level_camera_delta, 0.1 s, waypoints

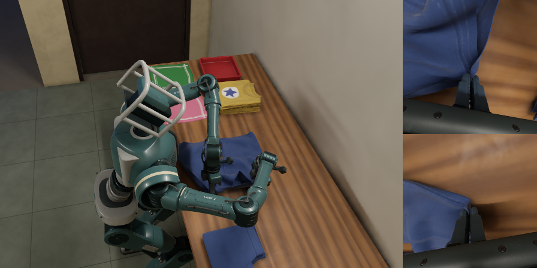R 309 1350 1048, -6 98 20, 24 21 -95, 4. L 111 1351 1002, 5 99 -16, 25 -16 -95, 4. Base. Camera 1384, 3 71 70, 100 -5 0

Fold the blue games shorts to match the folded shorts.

R500500500500500500502 L500500500500500500496
